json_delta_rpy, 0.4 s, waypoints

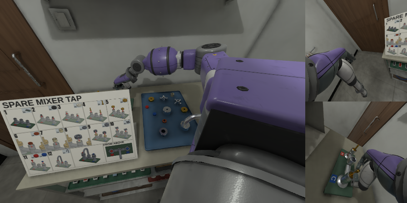R 530 -406 105, 11 -3 -99, 94 33 9, 7, tips 17 31 106, 18 62 108, 7 43 71, -10 40 63. L 401 291 319, 0 0 -100, -100 0 0, 96, tips 15 12 123, 21 -106 124, 4 -106 125, -13 -107 122. Base. Head -60 43. Camera 123 -72 485, 37 -64 -68, -86 -51 0

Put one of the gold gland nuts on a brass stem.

{"right": {"position": {"x": 0.0, "y": 0.0, "z": 3.0}, "thumb": {"thumb_x": 0.0, "thumb_y": 0.4, "thumb_z": -0.2}, "index": {"index_x": -0.1, "index_y": 0.0, "index_z": -0.1}, "middle": {"middle_x": -0.3, "middle_y": 0.1, "middle_z": 3.6}, "ring": {"ring_x": 0.0, "ring_y": 0.0, "ring_z": 3.0}}, "left": {"position": {"x": 0.1, "y": 0.2, "z": 0.2}}, "base": {"forward": 0.1, "left": 0.1, "turn_left": 0.0}, "head": {"pan": 0.1, "tilt": 0.0}}
